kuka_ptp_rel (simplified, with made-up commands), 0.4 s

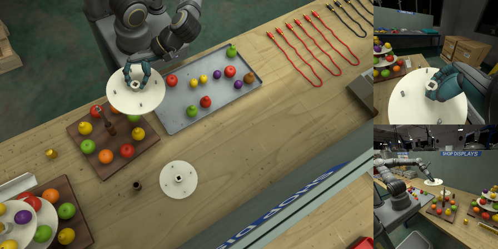R joints -94 63 -112 129 9 66 124, 336 -109 280, 41 -46 -79, -75 -66 0, 22, tips 13 21 105, 18 56 106, 3 56 105. Torso joints 579. Base. Camera 726 -210 909, -30 24 -92, 51 86 6

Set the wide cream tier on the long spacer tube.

PTP_REL {A1 25.82, A2 -5.12, A3 8.44, A4 -10.52, A5 -1.65, A6 -0.16, A7 3.65}
GRIP(7.2)
